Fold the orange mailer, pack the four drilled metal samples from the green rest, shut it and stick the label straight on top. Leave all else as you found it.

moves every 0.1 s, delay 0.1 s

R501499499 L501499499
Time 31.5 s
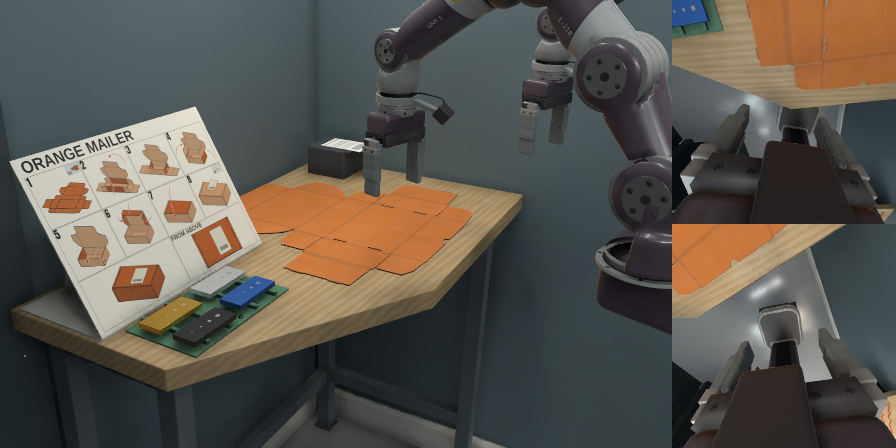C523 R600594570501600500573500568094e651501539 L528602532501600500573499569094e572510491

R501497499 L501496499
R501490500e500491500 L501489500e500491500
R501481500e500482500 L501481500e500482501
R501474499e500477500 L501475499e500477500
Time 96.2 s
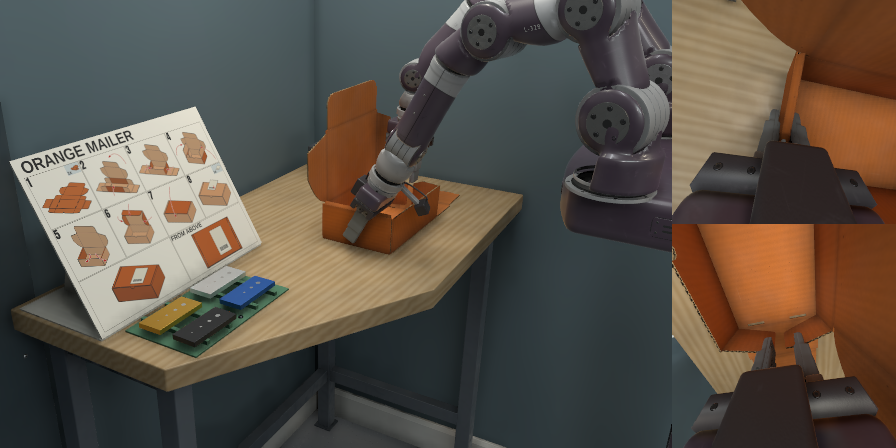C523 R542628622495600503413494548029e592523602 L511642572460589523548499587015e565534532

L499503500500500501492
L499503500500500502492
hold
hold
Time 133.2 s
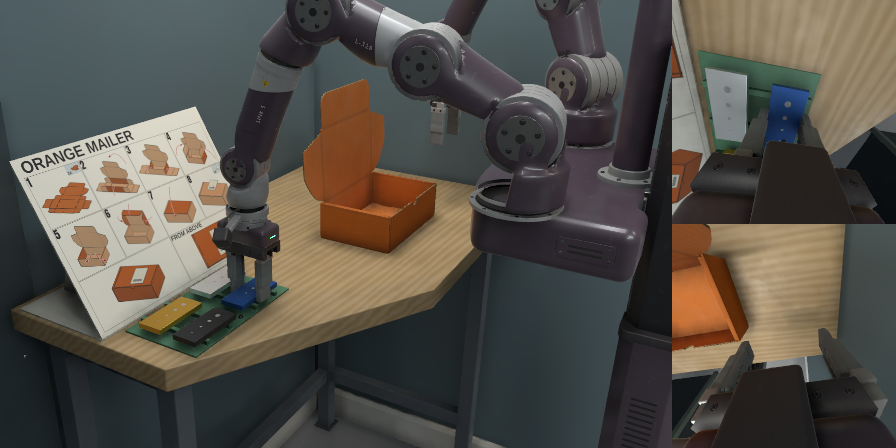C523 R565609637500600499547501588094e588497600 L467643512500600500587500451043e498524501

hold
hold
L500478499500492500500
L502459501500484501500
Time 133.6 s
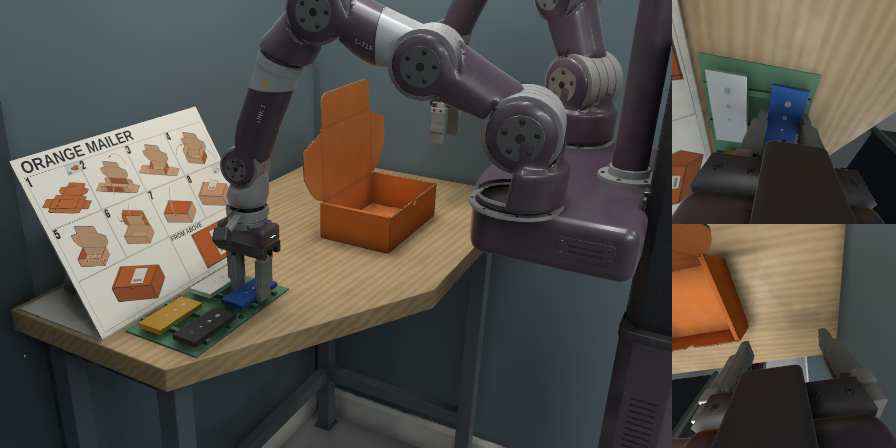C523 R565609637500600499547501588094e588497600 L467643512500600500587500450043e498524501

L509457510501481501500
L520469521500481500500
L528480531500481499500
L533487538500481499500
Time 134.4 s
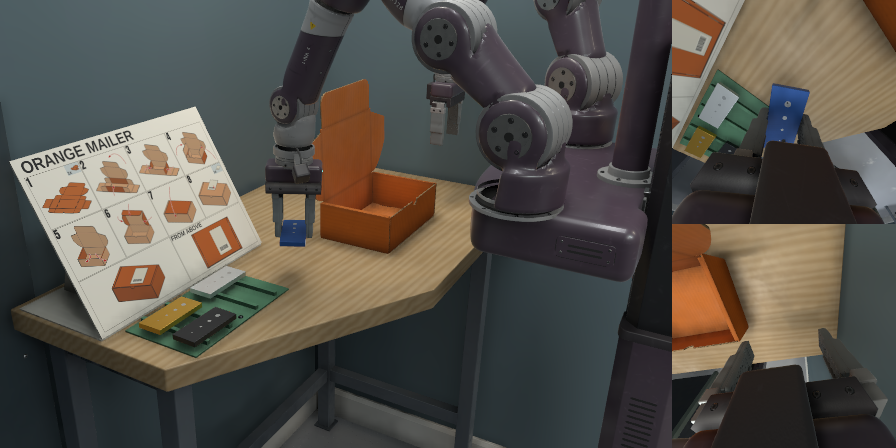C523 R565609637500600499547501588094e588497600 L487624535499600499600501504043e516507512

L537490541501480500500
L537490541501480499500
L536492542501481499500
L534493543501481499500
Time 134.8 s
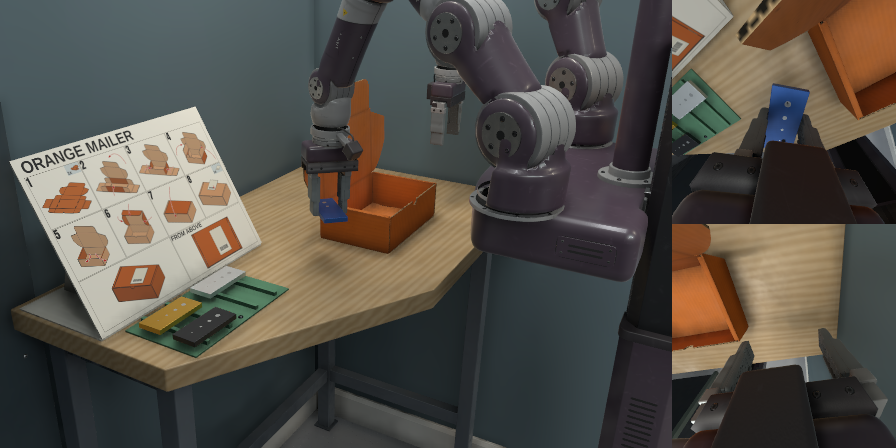C523 R565609637500600499547501588094e588497600 L501620552499600499595501532043e527505521

L531496544501481500500
L529498546502480500500
L528500548502480500500
L528500548501481499500
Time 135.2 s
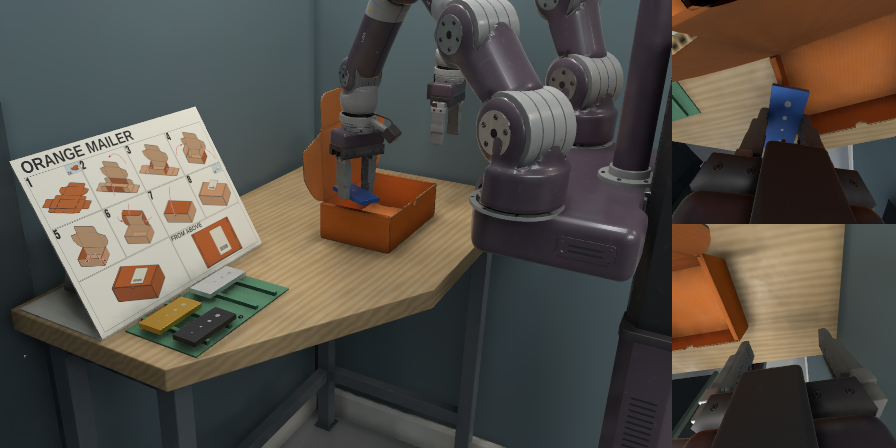C523 R565609637500600499547501588094e588497600 L514619571499600499582501557043e535507530

L528501548501481499500
L527501548502480500500
L525504545502480500500
L523508541501482500500
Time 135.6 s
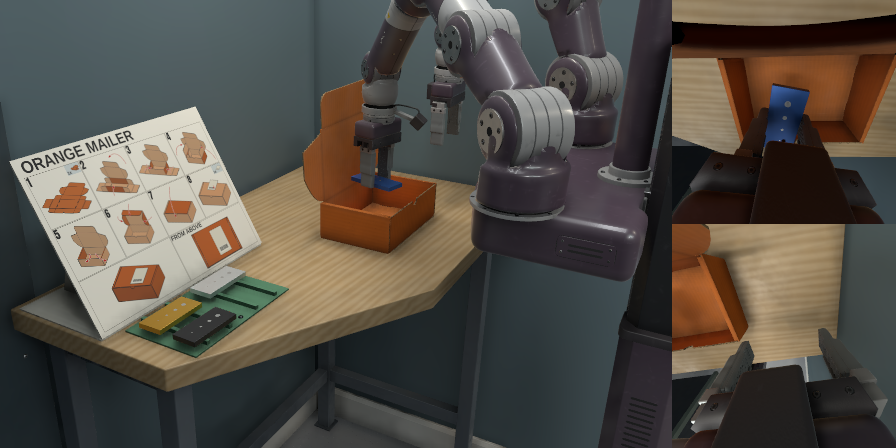C523 R565609637500600499547501588094e588497600 L525620591499600499563501578043e542515540

L519521532501487500500
L513534522501492500500
L507546511
L503550504
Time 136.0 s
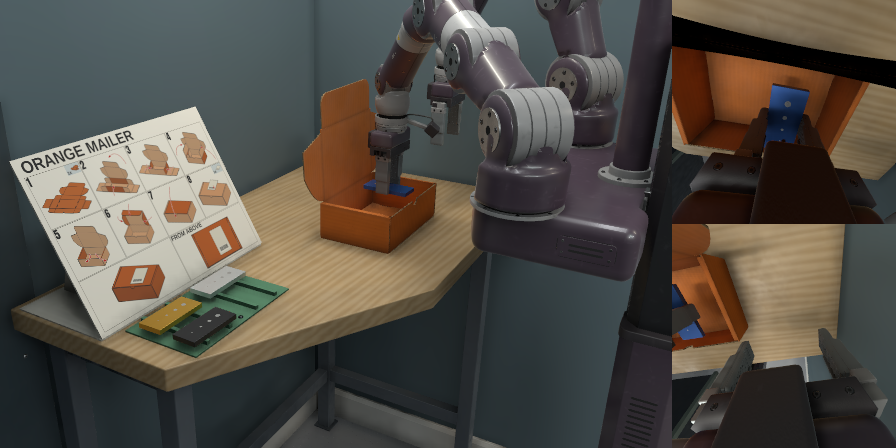C523 R565609637500600499547501588094e588497599 L531628602499600498550502587043e546529549

L501540500502500500500
L500524499502500500514
L500510498501500500513
hold
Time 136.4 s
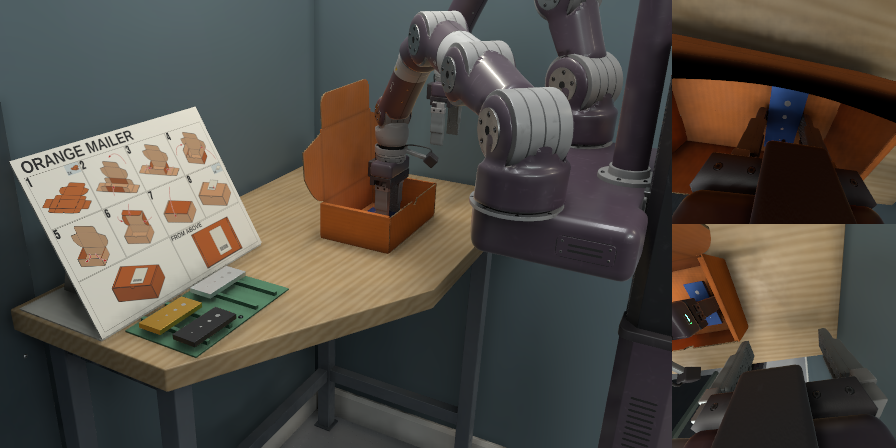C523 R565609637500600499547501588094e588497599 L532645604500600499549501587047e545541553

hold
hold
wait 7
L499477497500506500500
L498454495500512500500
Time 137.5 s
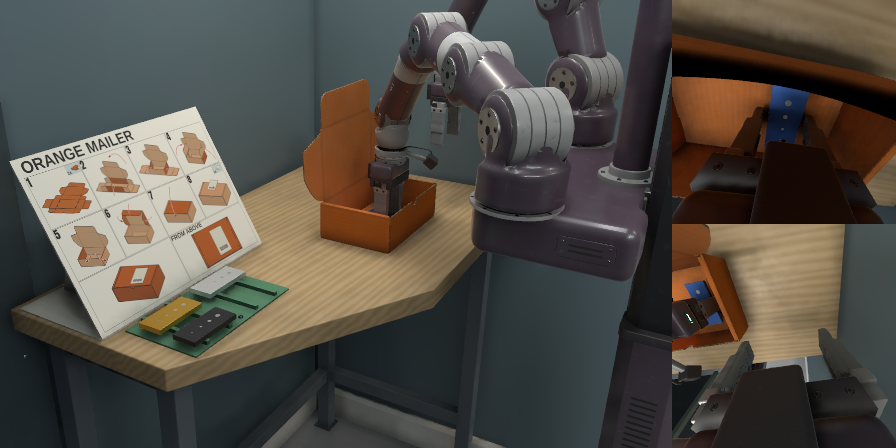C523 R565609637500600499547501588094e588497599 L532645603500600499549501587056e545541553

L496445490500515500500
L493450483500516500500
L486464471499516500500
L480477459499516500500
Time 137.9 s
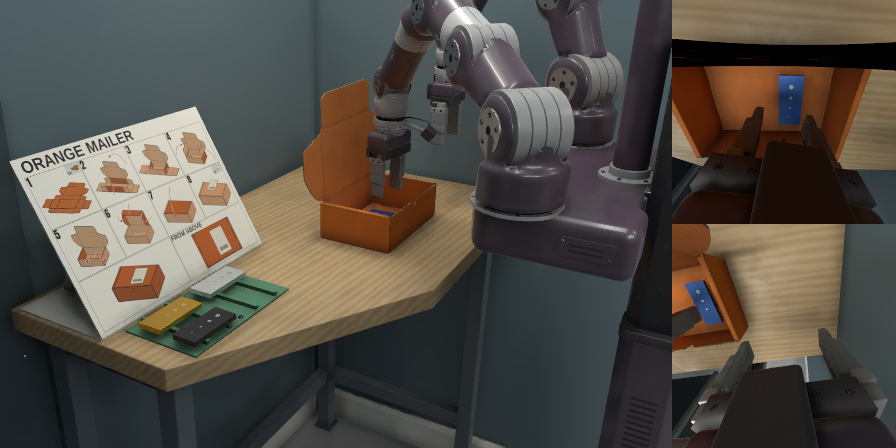C523 R565609637500600499547501588094e588497600 L530626600500600500565500576056e545525547

L477488451499516500500
L475493448499515500500
L475495448499515500500
L475495448499515500500
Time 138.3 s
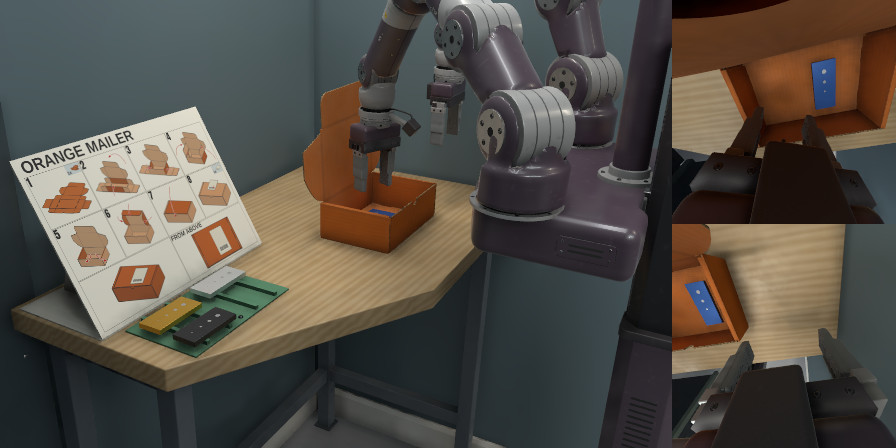C523 R565609637500600499547501588094e588497600 L520620582500600501580500560056e540512537

L474496448499515500500
L472498448499515501500
L470500450499514501500
L469501451498514500500
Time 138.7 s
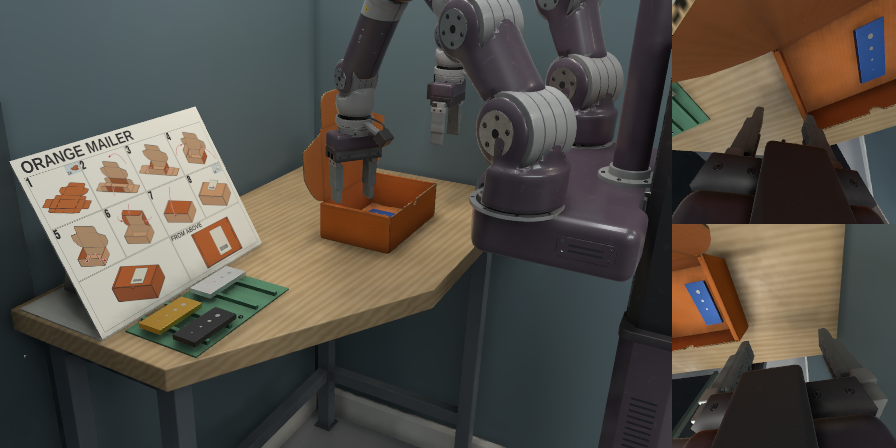C523 R565609637500600499547501588094e588497600 L509619561500600501591500541056e533505526

L468501452498515500500
L467502452499515501500
L467502452499515501500
L467501452499515501500
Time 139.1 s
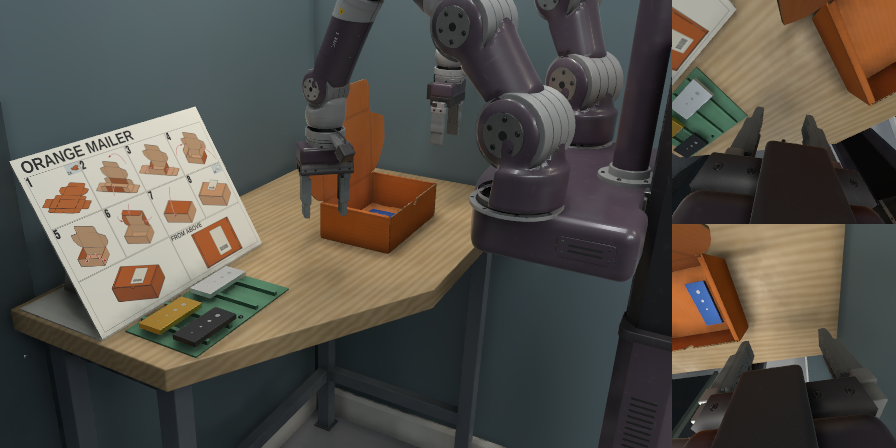C523 R565609637500600499547501588094e588497600 L496620542500600501598500521056e525504516

L467501452499514501500
L467502452499514500500
L467502452499515500500
L466502453499515501500
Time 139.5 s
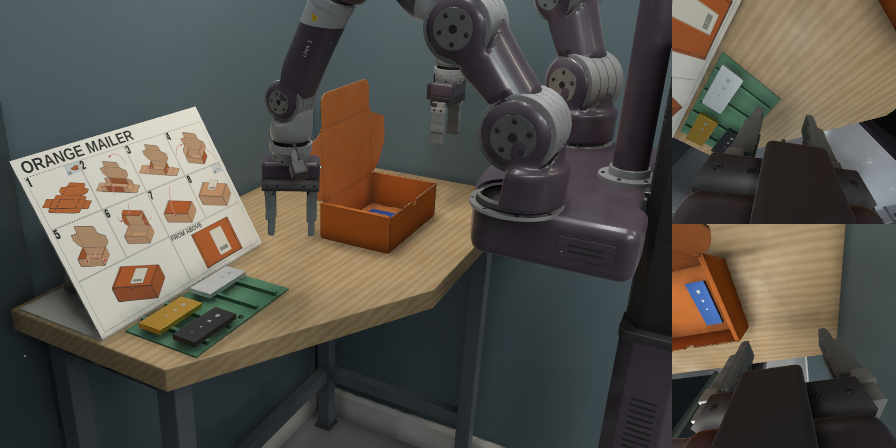C523 R565609637500600499547501588094e588497600 L482620523500600501600500500056e516504504

L467502453499514501500
L467502452499514501500
L467501452499515501500
L467501453499515501500
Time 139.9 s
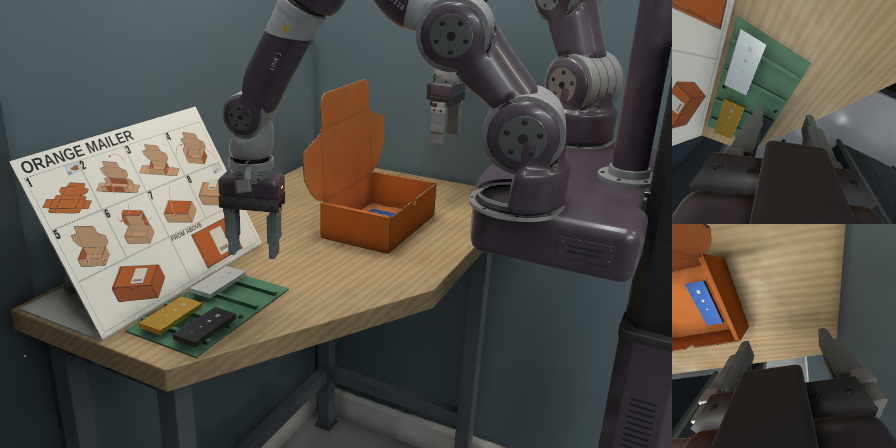C523 R565609637500600499547501588094e588497600 L470621507500600501598500481056e508507493

L470503456499514501500
L474507461499513501500
L482518473499513501500
L491528486499512500500
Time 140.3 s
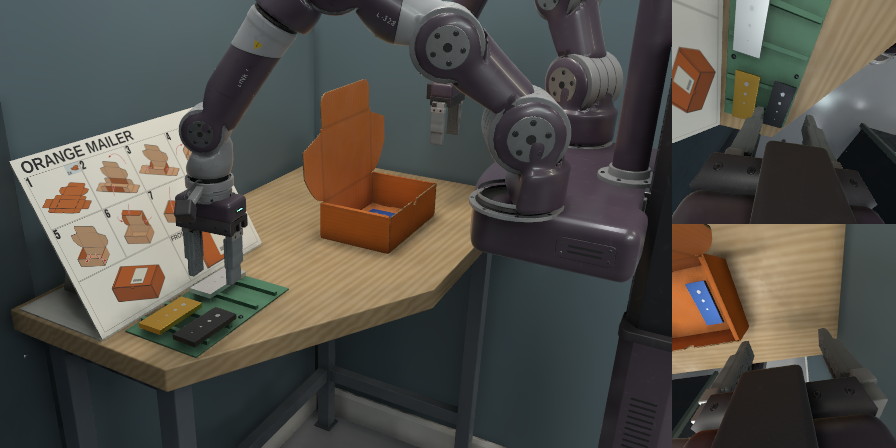C523 R565609637500600499547501588094e588497600 L456623487500600501591501459056e502513482

L497522495
L500508498500502501500
hold
hold
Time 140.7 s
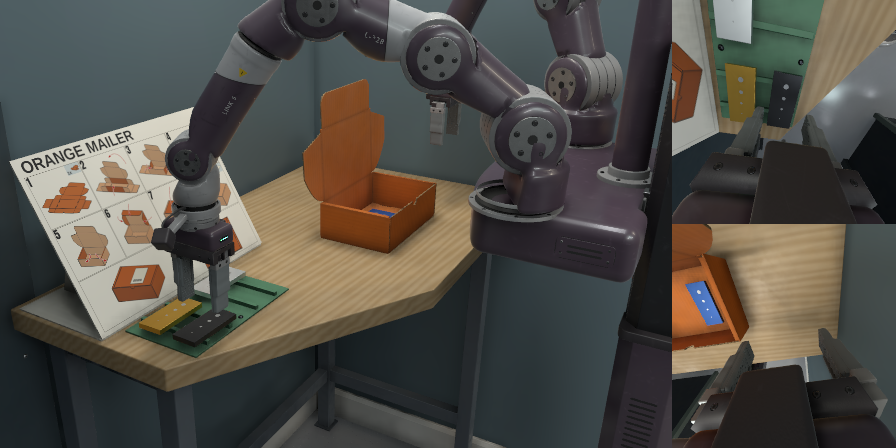C523 R565609637500600499547501588094e588497600 L453631483500600501586500450056e497520481

hold
hold
L500500501
L501500501
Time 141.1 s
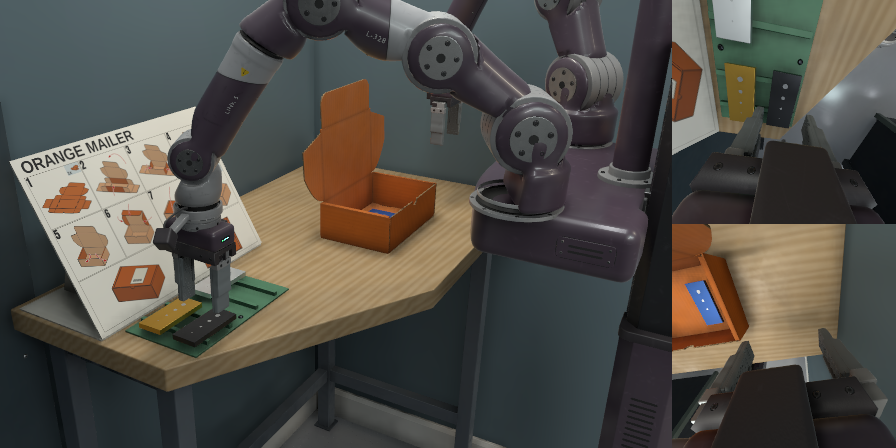C523 R565609637500600499547501588094e588497600 L453631483500600501586501450056e498519480

hold
L501499500
hold
hold
L501511502
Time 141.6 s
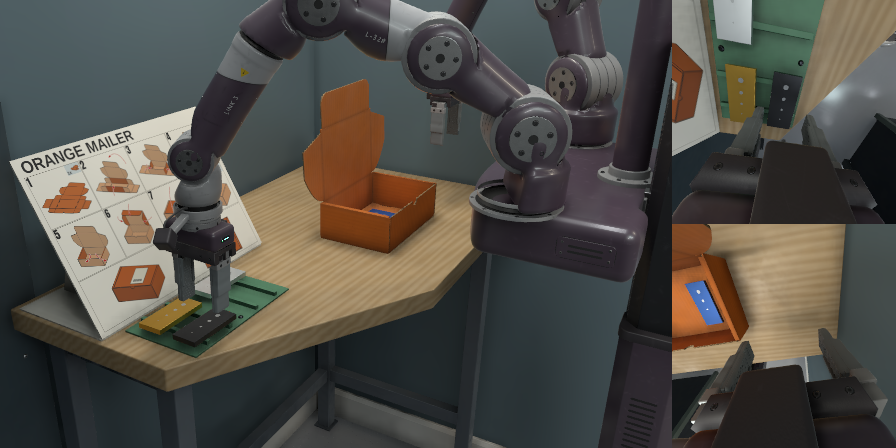C523 R565609637500600499547501588094e588497600 L453632483500600501586501450056e497520481

L500523505
L500529504
L500526502
L501516500
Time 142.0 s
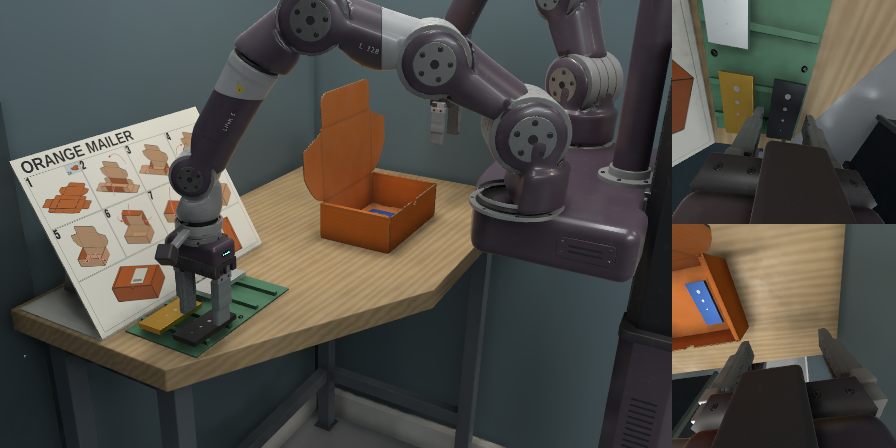C523 R565609637500600499547501588094e588497600 L453639485500600501586500450056e494526482

hold
hold
L501499500500501500460
L500499500500501500460
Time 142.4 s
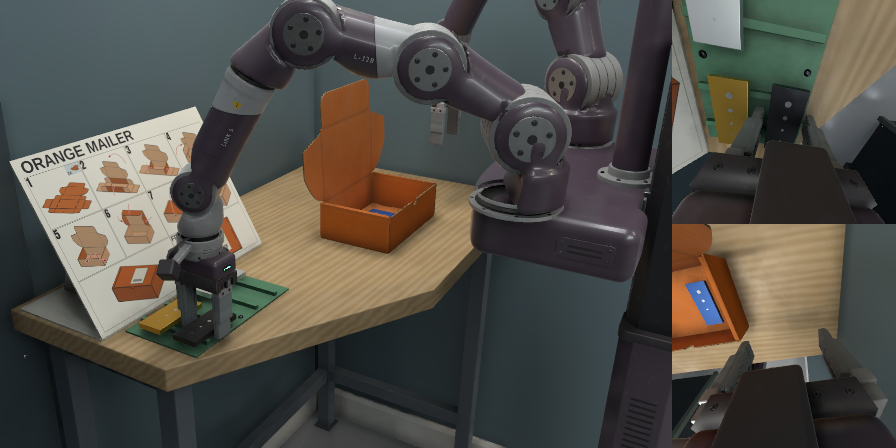C523 R565609637500600499547501588094e588497600 L453644485500600501586501450056e493529482

L500499500500500500460
L500499500500500500490
L501499500500500500490
L501499499500500500490
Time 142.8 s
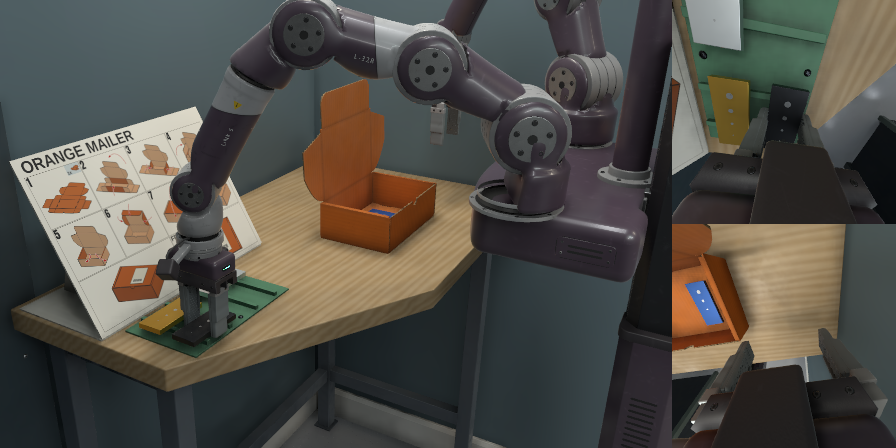C523 R565609637500600499547501588094e588497600 L453644485500600501586500449043e493529482

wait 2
L501499500
L501496500500499500500
L501478501500493500500
L503460503500486501500
L510458511500483501500
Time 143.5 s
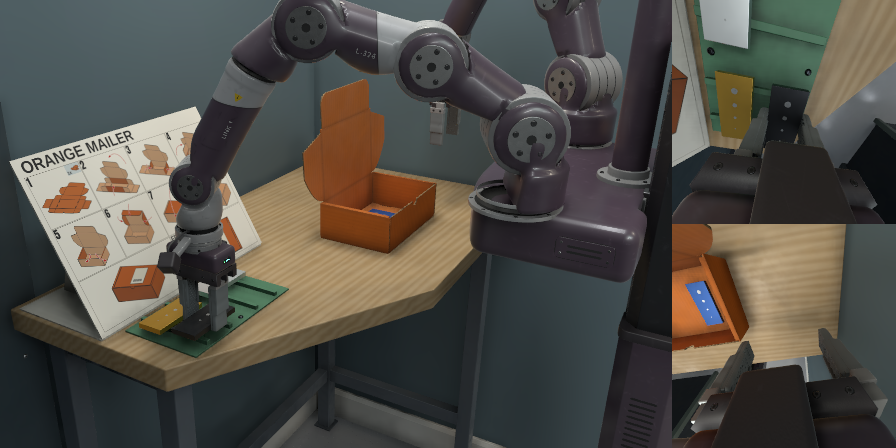C523 R564609637500600499547501588094e588497600 L453639485500600501589501455043e494527482

L518468522500483500500
L526480534500483499500
L531488541500482499500
L533492544501482499500
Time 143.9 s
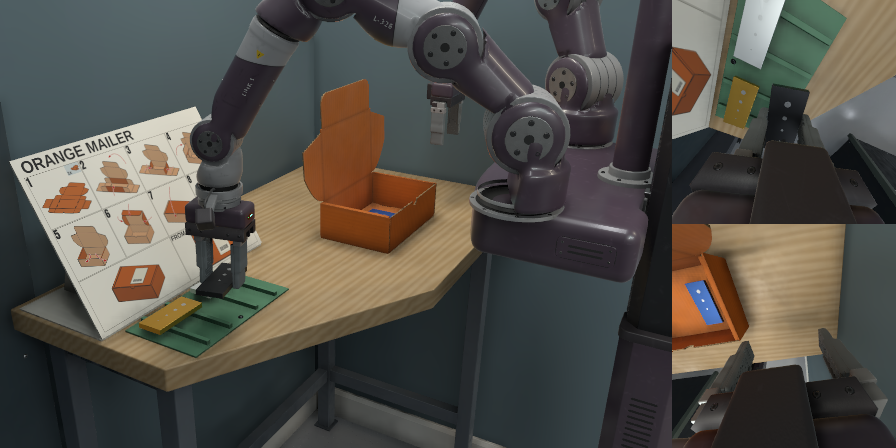C523 R565609637500600499547501588094e588497600 L461627495499600500598501479043e502515487

L534492545501482500500
L535492545501482500500
L535492544501482500500
L534492544501482499500
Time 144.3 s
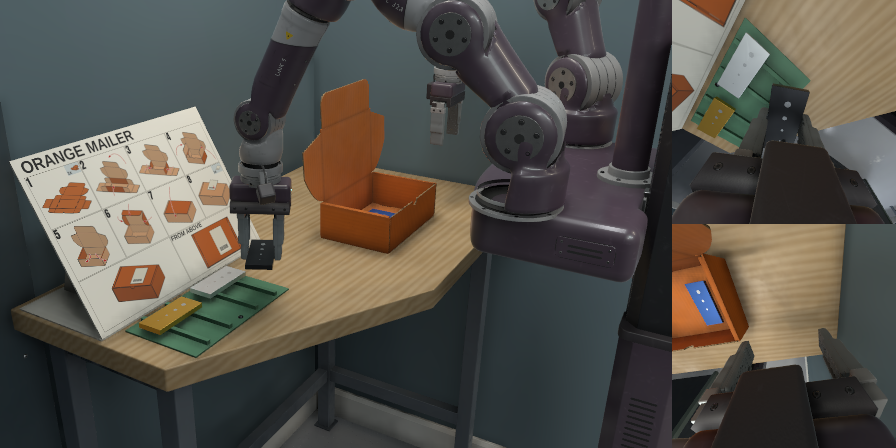C523 R565609637500600499547501588094e588497600 L474625514499600500600502505043e509509498

L534492544501482499500
L534492544501482499500
L534492544501482500500
L534492544501482499500
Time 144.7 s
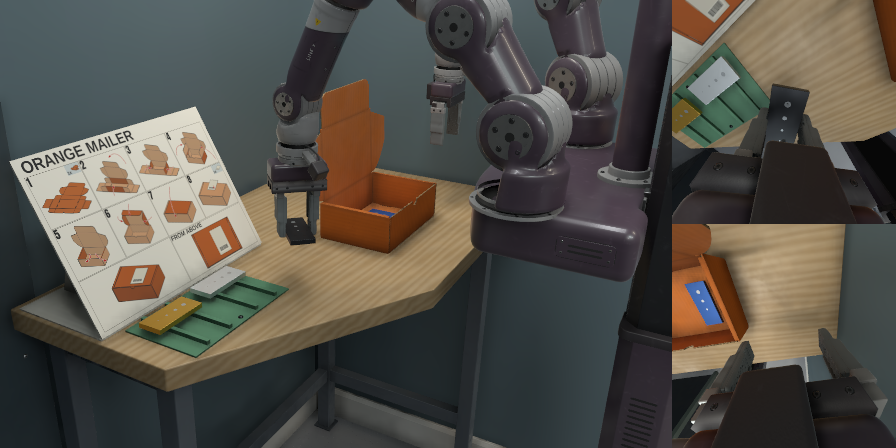C523 R565609637500600499547501588094e588497600 L486622530499600499596501528043e518506509

L534492544501482499500
L533492545501482500500
L533493545501482500500
L532495545501482500500
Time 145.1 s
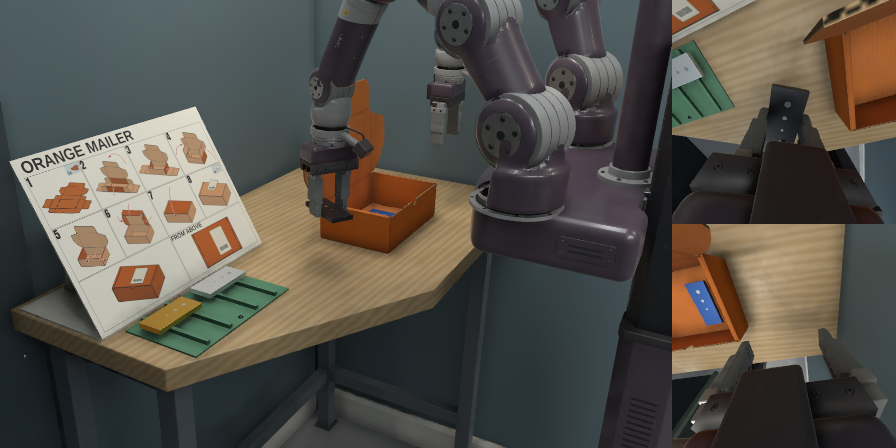C523 R565609637500600499547501588094e588497600 L500620548499600499586501552043e527505519

L531497546501482499500
L530499547501482499500
L528500547502482500500
L526504545502482500500
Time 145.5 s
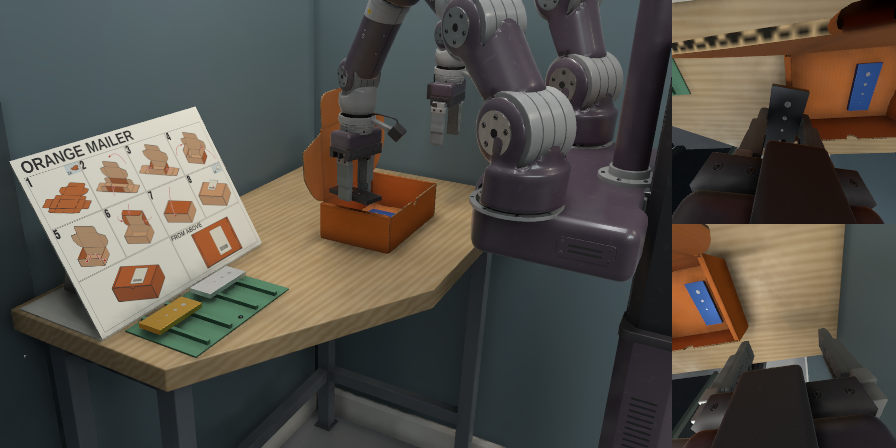C523 R565609637500600499547501588094e588497600 L513619570499600498567502574043e535508529

L524509542501483500500
L519522533501487500500
L513535522501493500500
L507546510
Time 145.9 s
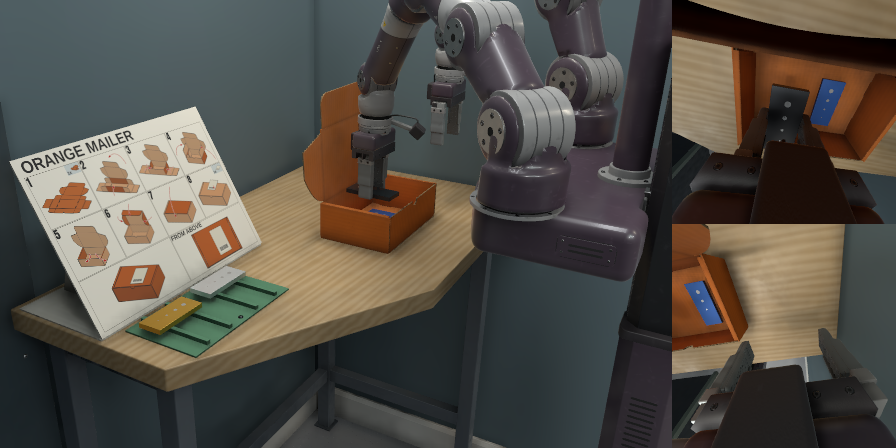C523 R565609637500600499547501588094e588497600 L522626586499600498550502587043e540517540

L503548503
L501537499
L501523499501500500514
L501510499501500500512
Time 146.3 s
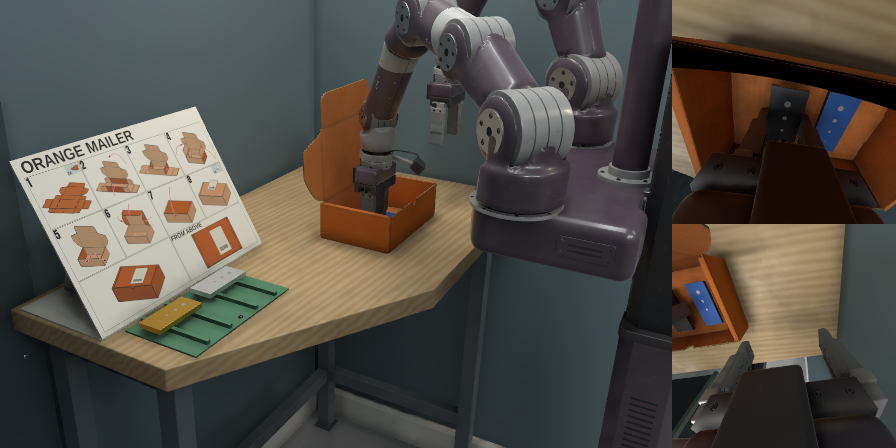C523 R565609637500600499547501588094e588497599 L523644588499600499549501587046e539531547

hold
hold
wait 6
L500499497
hold
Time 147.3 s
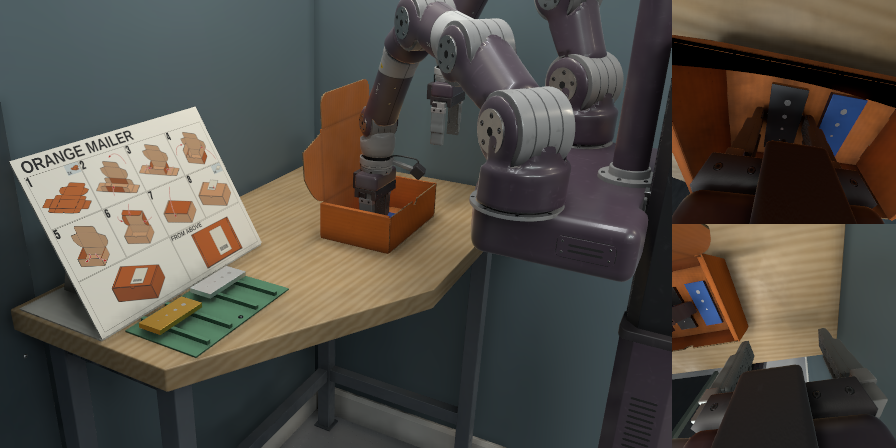C523 R565609637500600499547501588094e588497600 L523646588500600499549501587056e539533547

L500499498
hold
hold
L499476498500508500500
L498453495500516500500
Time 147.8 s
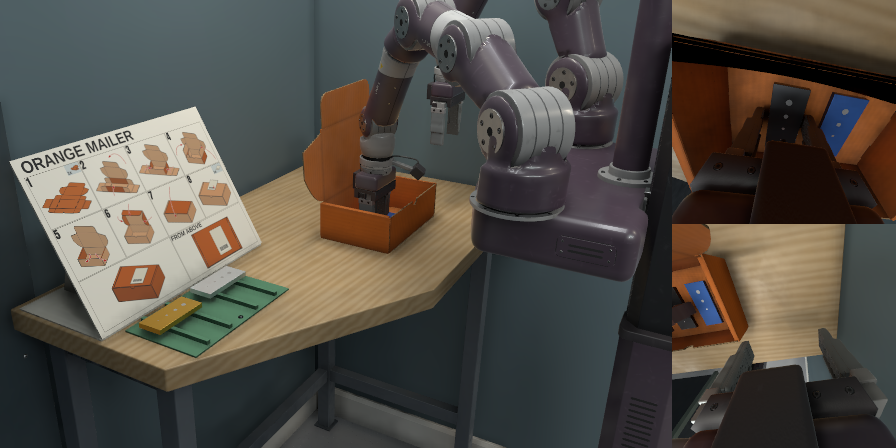C523 R565609637500600499547501588094e588497600 L523646587500600499549501587055e539533547

L496445490500520500500
L494452483500520500500
L488464473499520500500
L482476462499520500500
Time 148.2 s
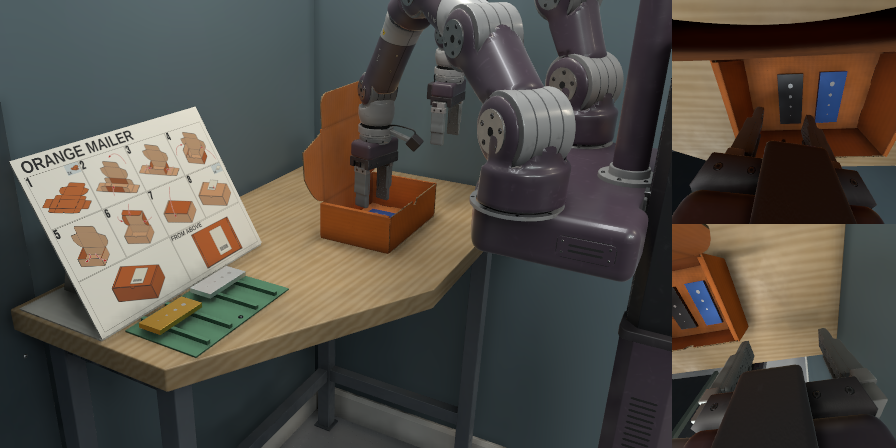C523 R565609637500600499547501588094e588497600 L521626584499600500570500572055e540518540

L476486454499520500500
L472491451499520500500
L467496452499521500500
L462498456499521500500
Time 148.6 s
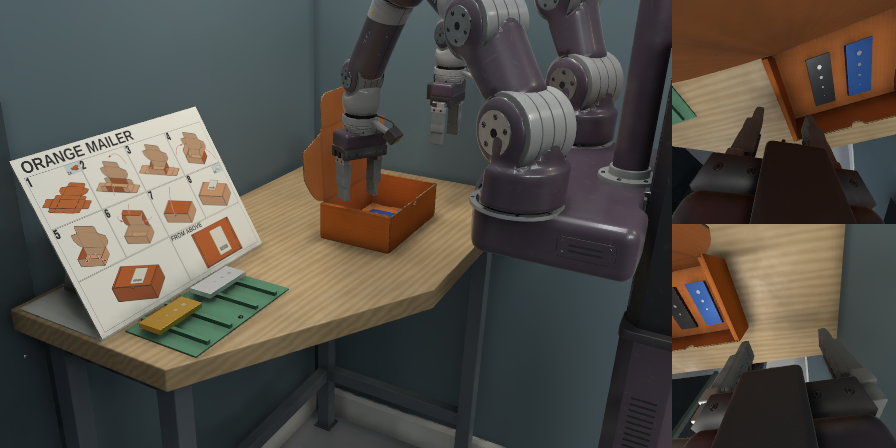C523 R565609637500600499547501588094e588497600 L512619567500600501587500549055e535508528

L457501460499520501500
L454502463499520501500
L452503464499520501500
L452503464499520501500
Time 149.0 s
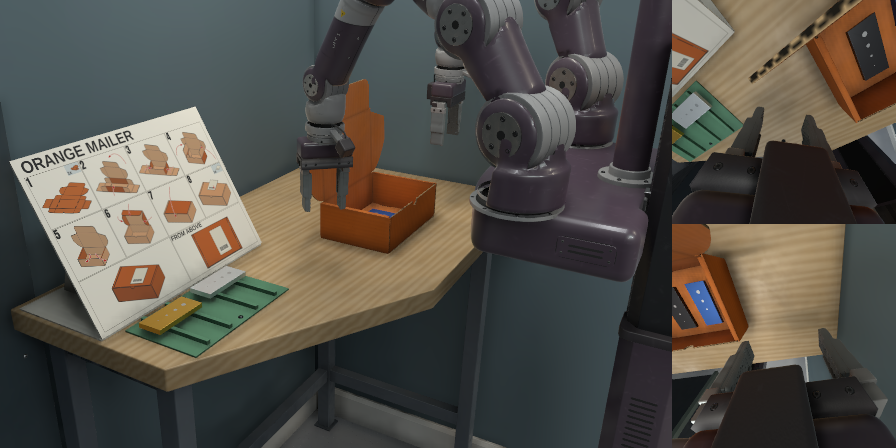C523 R565609637500600499547501588094e588497600 L495619551500600501598500521055e525507519

L452503464499520501500
L452503464499520501500
L451503464499520501500
L452503464499520501500
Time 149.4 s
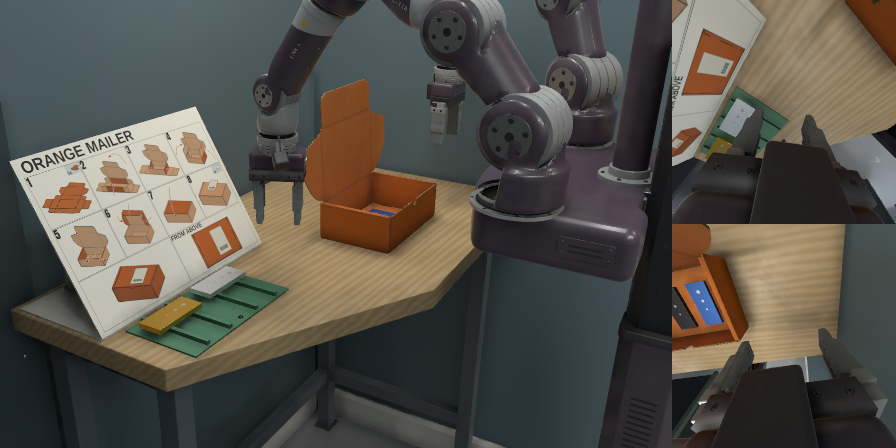C523 R565609637500600499547501588094e588497600 L475621537500600501600500492055e514511511

L455504466499520501500
L460507470499519501500
L472518479500517501500
L485529488500515501500
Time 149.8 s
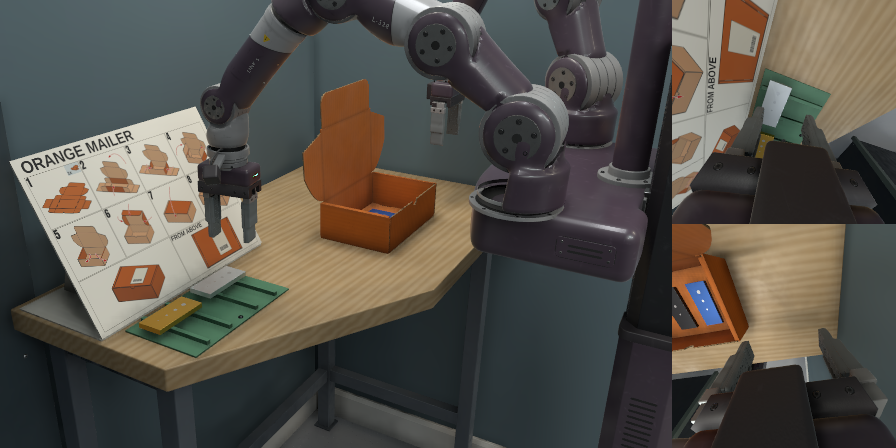C523 R565609637500600499547501588094e588497600 L456623524500600500593500464055e504518504

L495522495500510501500
L499509498
hold
hold
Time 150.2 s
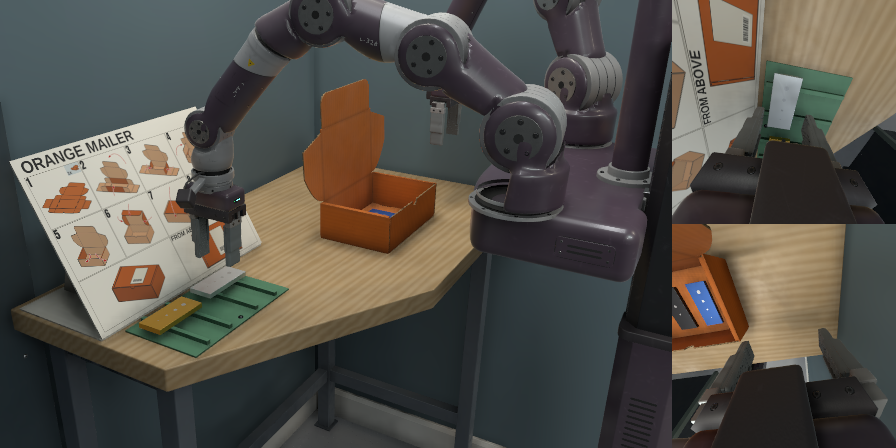C523 R565609637500600499547501588094e588497600 L452631521500600501587500451055e499525503

hold
hold
hold
L501499500
hold
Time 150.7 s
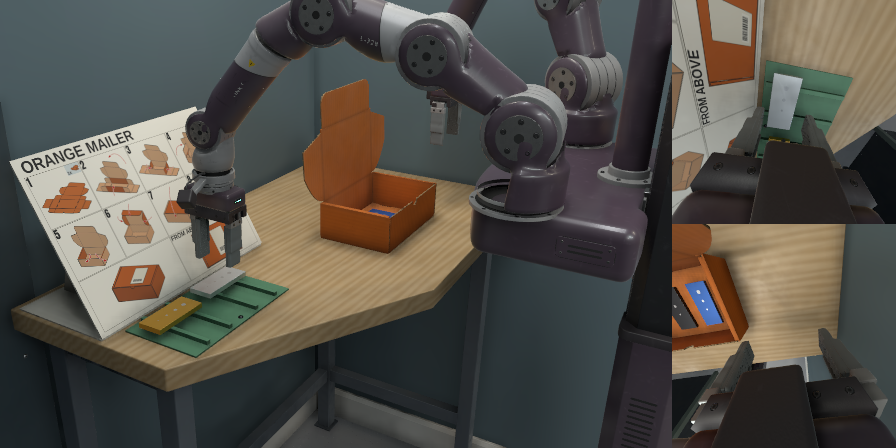C523 R565609637500600499547501588094e588497600 L452632521500600501587501451055e499525503

hold
hold
L500511500
L499523501
L499529501
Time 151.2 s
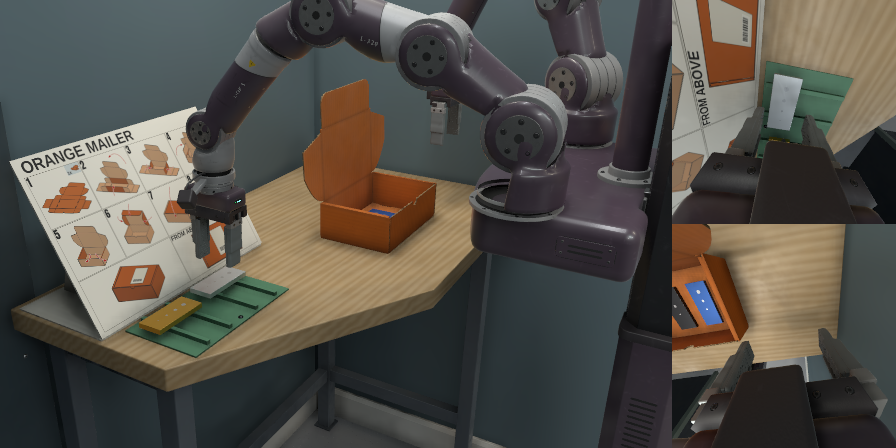C523 R565609637500600499547501588094e588497600 L452633521500600501587501451055e499526503

L500527500
L501517499
hold
hold
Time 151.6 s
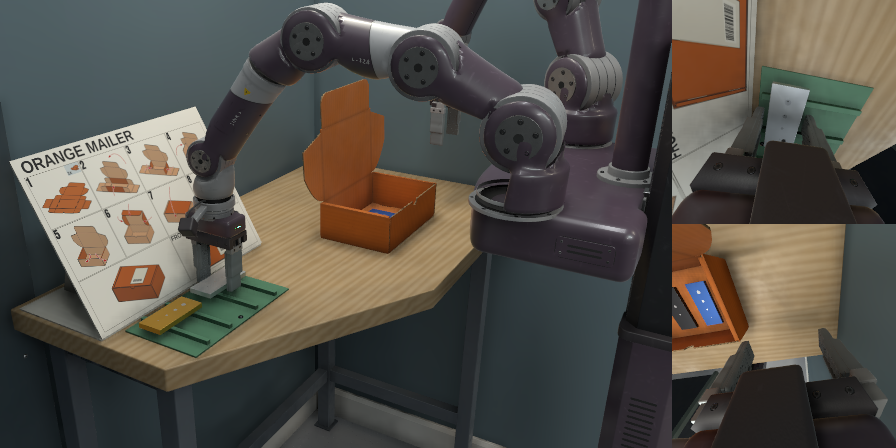C523 R565609637500600499547501588094e588497600 L452644522500600500587500451055e496534504

L501499500500500500460
L501499500500500500460
L501499499500500500460
L501499499500500500490
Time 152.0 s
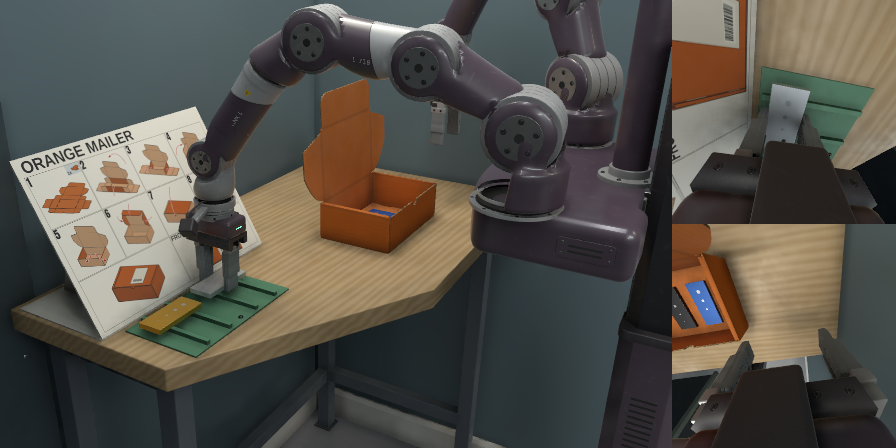C523 R565609637500600499547501588094e588497600 L452644522500600500587500451043e496535504

L501499499500500500490
L501499499500500500490
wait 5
L501478500500493500500
L504458502500485500500
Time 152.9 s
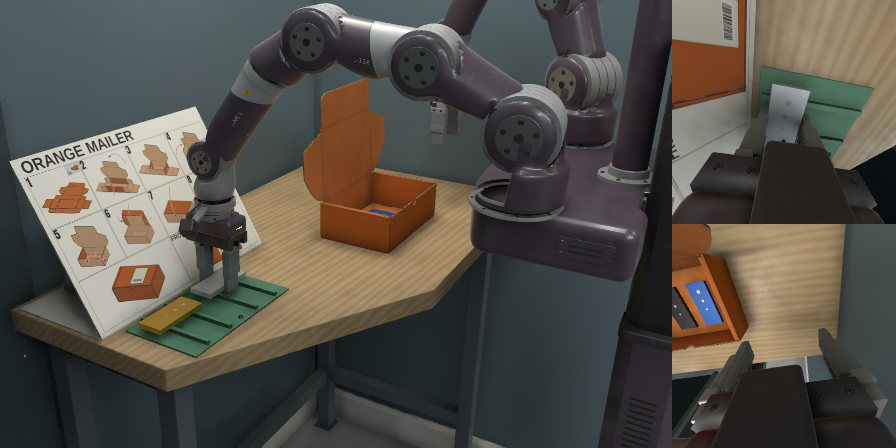C523 R565609637500600499547501588094e588497600 L452643522500600500588500452043e496534504

L514456509500482501500
L526468516500482500500
L537479523500481499500
L543486528500481499500
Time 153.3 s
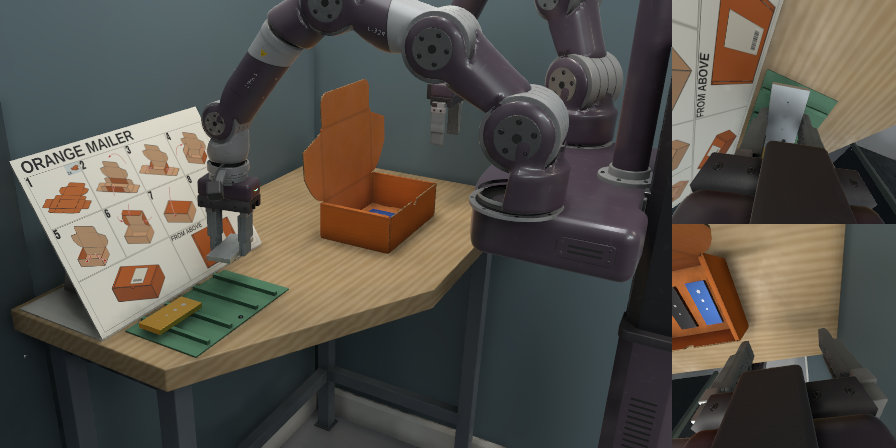C523 R565609637500600499547501588094e588497600 L457629525499600500596501473043e503521505

L546490531500481500500
L547490531501481499500
L548490530501481499500
L548490530501481499500
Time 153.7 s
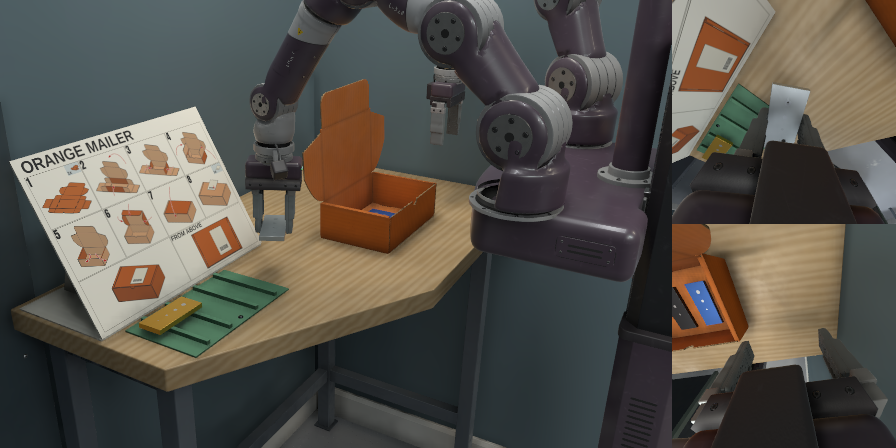C523 R565609637500600499547501588094e588497600 L478624539499600500600501504043e514513513

L548490530501481499500
L547490531501481499500
L546492532501481499500
L544493535501480499500
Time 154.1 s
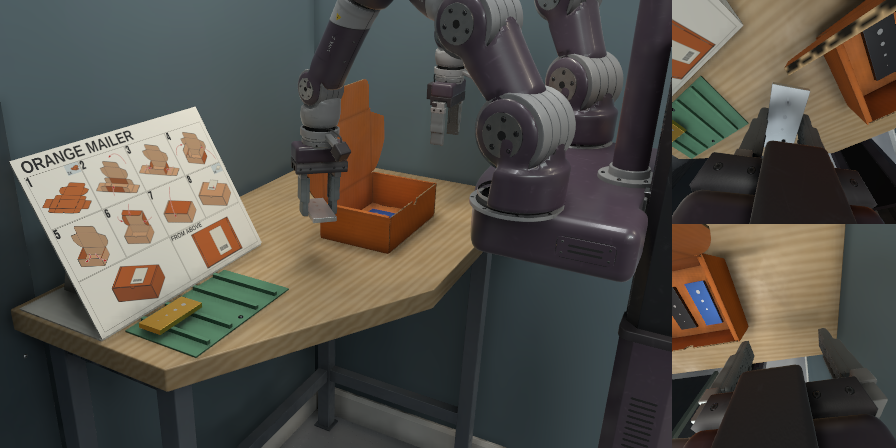C523 R565609637500600499547501588094e588497600 L497620552499600500595501531043e525508519

L539495539501480499500
L534497543501481499500
L531499546501481499500
L530500548501481500500
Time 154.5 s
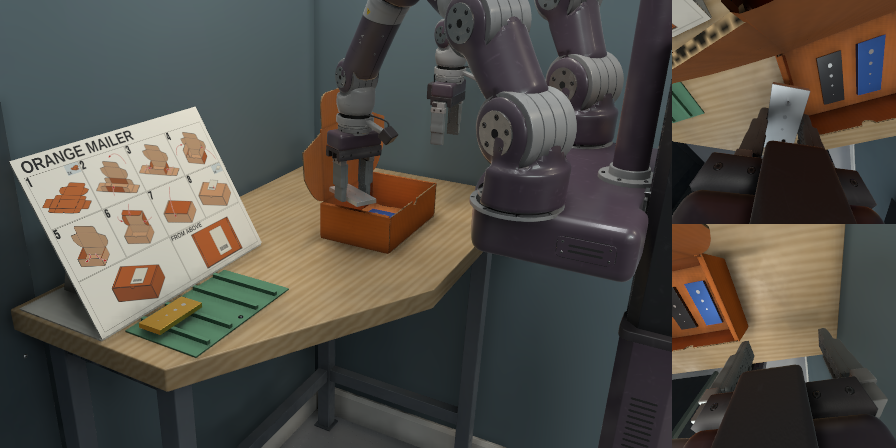C523 R565609637500600499547501588094e588497600 L512619569499600499583501556043e535508528

L529500550501481500500
L528501549502481500500
L527502548502480500500
L526505545502481500500
